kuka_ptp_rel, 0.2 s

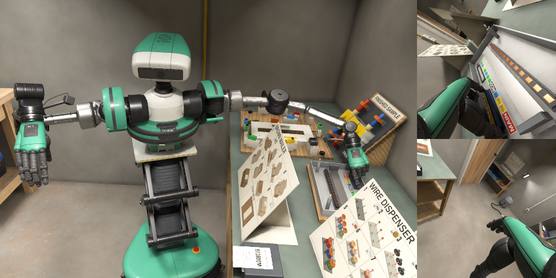R joints 38 86 8 112 87 -93 21, 430 -407 310, 0 0 -100, 100 0 0, 96, tips 15 -12 123, 21 106 124, 4 106 125, -13 107 122, -28 104 102. L joints 101 86 -111 42 141 -55 -92, 423 749 44, 14 26 -96, -90 44 -1, 59, tips 16 4 125, 14 -95 126, 7 -45 63, -10 -43 56, -22 -42 51. Torso joints 234. Base. Camera 1251 -188 826, -83 27 -49, 29 96 3

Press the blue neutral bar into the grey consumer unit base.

R: PTP_REL {A1 0.07, A2 0.19, A3 -0.19, A4 0.00, A5 0.13, A6 0.17, A7 0.04}
L: PTP_REL {A1 -0.07, A2 -0.08, A3 -0.01, A4 -0.13, A5 0.11, A6 -0.02, A7 -0.07}
L: GRIP(43.5)
L: SET_thumb({thumb_x -1.3, thumb_y 0.0, thumb_z 0.0})
